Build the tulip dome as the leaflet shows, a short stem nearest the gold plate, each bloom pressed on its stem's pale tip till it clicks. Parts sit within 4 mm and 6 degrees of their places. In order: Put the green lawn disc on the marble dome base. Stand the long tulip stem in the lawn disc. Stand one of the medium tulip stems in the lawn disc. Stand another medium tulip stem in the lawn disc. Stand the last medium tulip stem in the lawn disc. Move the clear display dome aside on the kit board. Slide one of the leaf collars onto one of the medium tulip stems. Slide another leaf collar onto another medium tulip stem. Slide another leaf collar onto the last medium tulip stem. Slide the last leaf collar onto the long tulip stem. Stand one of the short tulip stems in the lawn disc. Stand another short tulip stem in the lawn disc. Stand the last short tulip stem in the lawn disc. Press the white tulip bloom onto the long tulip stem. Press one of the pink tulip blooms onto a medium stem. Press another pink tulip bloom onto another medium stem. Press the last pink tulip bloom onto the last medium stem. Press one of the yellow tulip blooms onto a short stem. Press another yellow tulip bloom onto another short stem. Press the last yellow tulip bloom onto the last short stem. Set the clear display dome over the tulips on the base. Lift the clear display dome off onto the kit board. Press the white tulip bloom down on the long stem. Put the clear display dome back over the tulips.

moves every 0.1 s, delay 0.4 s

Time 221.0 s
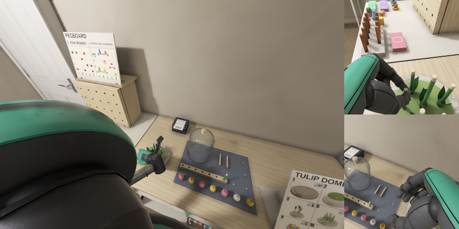C539 R599560281460591512529500596030t515524625i521569626m504570625r488570622l472572609e611554175 L464652349511581558598501480000t515463624i516445625m507455563r490457556l478458551e420600263 E542538

L500498499
L500496500
L500496500
hold
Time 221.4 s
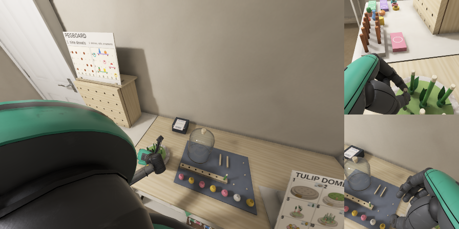C539 R599560281460591512529500596030t515524625i521569626m504570625r488570622l472572609e611554175 L464652349511581558598501480000t515463624i516445625m507455563r490457556l478458551e420600262 E542538

hold
hold
L500501500
L501502500
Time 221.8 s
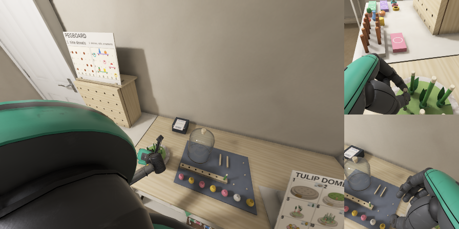C539 R599560281460591512529500596030t515524625i521569626m504570625r488570622l472572609e612554175 L465651349511581558598501480000t515463624i516445625m507455563r490457556l478458551e420600262 E542538

L502503500
L502503500
L501503500
L500503500
L500503500
